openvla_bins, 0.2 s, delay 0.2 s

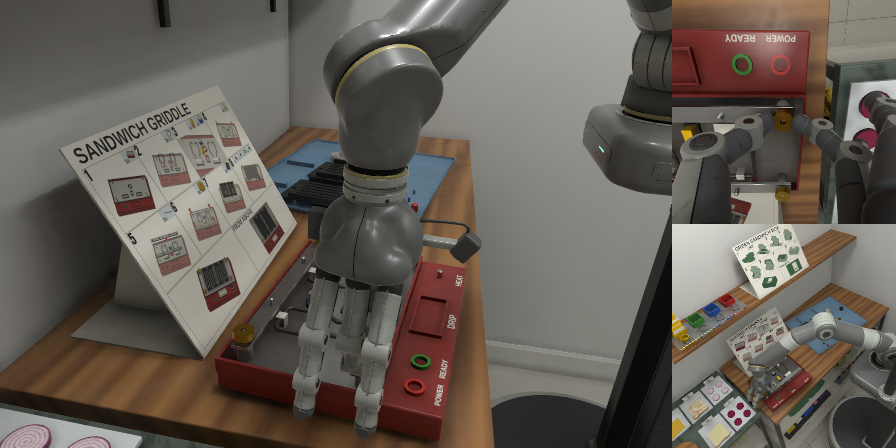R 30 132 561, -3 91 41, -33 38 -86, 18, tips 0 -23 176, 30 94 176, 0 19 178, -30 95 177. Base. Camera 1301, 3 -91 -42

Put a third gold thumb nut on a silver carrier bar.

128 128 129 125 203 163 5 128 128 128 128 128 128 128 128 128 128 128 128 128 128 128
